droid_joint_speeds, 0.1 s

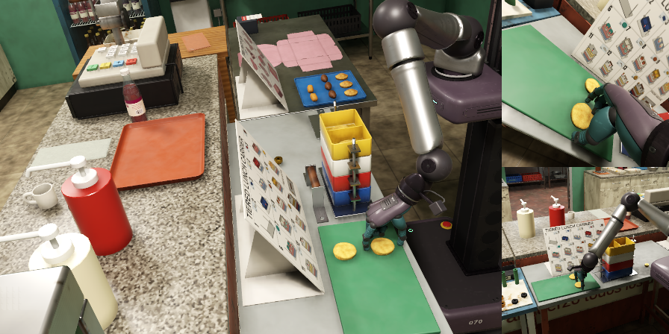R joints -36 66 35 90 82 -56 -52, 408 436 26, 0 0 -100, 100 0 0, 46, tips 15 5 125, 15 88 126, 6 44 74, -10 40 66, -21 39 59. Torso joints 757. Base. Camera 688 1254 872, 1 -83 -56, -99 7 -13

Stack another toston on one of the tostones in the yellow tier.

[-0.01, 0.05, -0.02, -0.03, -0.03, 0.01, 0.02, 0.56, 0.000, 0.034, 0.000, 0.000, -0.027, 0.000, 0.000, 0.000, 0.000, 0.000, 0.000, 0.000, 0.000, 0.000, 0.000, 0.000, 0.000, 0.000, 0.00]
